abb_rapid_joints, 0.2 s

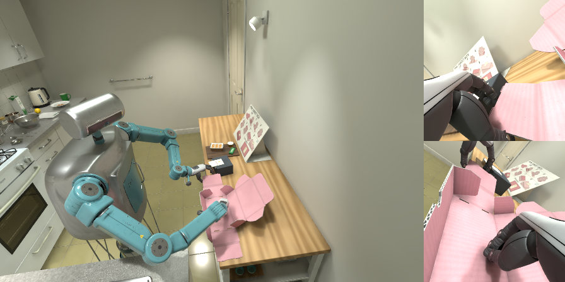R joints 55 27 -63 73 80 -45 -34, 545 -69 16, 5 15 -99, 46 88 16, 0, tips 13 48 122, 21 48 124, 5 48 123. L joints 62 35 -99 112 -7 -103 117, 492 192 52, 45 16 -88, -75 -47 -47, 61, tips 14 -8 124, 22 -84 125, 4 -84 125. Torso joints 361. Base. Camera 454 -798 911, 7 85 -52, 99 -12 -6
T_ROB_R: MoveAbsJ [54.9,26.9,-63.2,73.5,79.8,-44.9,-33.9], vmax, fine, tool0;
T_ROB_R: g_MoveTo 0.0;
T_ROB_R: Set_thumb [13.2,47.6,121.5];
T_ROB_R: Set_index [20.9,47.8,124.2];
T_ROB_R: Set_middle [4.9,48.0,123.4];
T_ROB_L: MoveAbsJ [61.7,34.7,-98.6,112.3,-7.2,-102.7,117.0], vmax, fine, tool0;
T_ROB_L: g_MoveTo 60.8;
T_ROB_L: Set_thumb [14.5,-8.3,124.1];
T_ROB_L: Set_index [21.5,-84.1,125.2];
T_ROB_L: Set_middle [3.8,-84.2,125.5];
Set_torso [360.9];
Set_base [0.0,0.0,0.0];

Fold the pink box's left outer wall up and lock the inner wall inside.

T_ROB_R: MoveAbsJ [54.2,26.1,-63.6,71.5,80.3,-44.9,-35.5], vmax, fine, tool0;
T_ROB_R: g_MoveTo 0.3;
T_ROB_R: Set_thumb [20.2,80.3,101.1];
T_ROB_R: Set_index [18.9,24.8,109.8];
T_ROB_R: Set_middle [4.8,37.2,116.9];
T_ROB_L: MoveAbsJ [64.8,35.7,-95.3,118.5,-4.0,-101.2,115.3], vmax, fine, tool0;
T_ROB_L: g_MoveTo 59.9;
T_ROB_L: Set_thumb [14.7,-9.4,124.2];
T_ROB_L: Set_index [21.5,-84.3,125.2];
T_ROB_L: Set_middle [3.8,-84.4,125.5];
